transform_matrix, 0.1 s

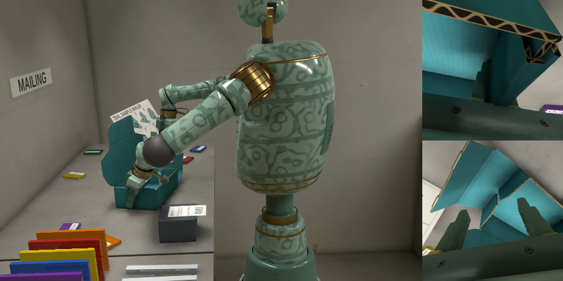R 471 -102 153, 11 9 -99, -81 58 -4, 70. L 497 170 21, 40 3 -92, -8 100 0, 9. Base. Camera -268 1458 634, 32 -91 -26, -95 -32 -5
right matrix: -0.571 -0.814 0.107 0.471 -0.810 0.580 0.089 -0.102 -0.135 -0.036 -0.990 0.153; gripper: 0.070
left matrix: -0.913 -0.076 0.400 0.497 -0.068 0.997 0.034 0.170 -0.402 0.004 -0.916 0.021; gripper: 0.009
base: 0.000 0.000 0.000

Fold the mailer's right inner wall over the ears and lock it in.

right matrix: -0.754 -0.644 0.128 0.477 -0.633 0.765 0.118 -0.151 -0.174 0.008 -0.985 0.152
left matrix: -0.908 -0.074 0.413 0.498 -0.067 0.997 0.032 0.170 -0.415 0.002 -0.910 0.008; gripper: 0.007
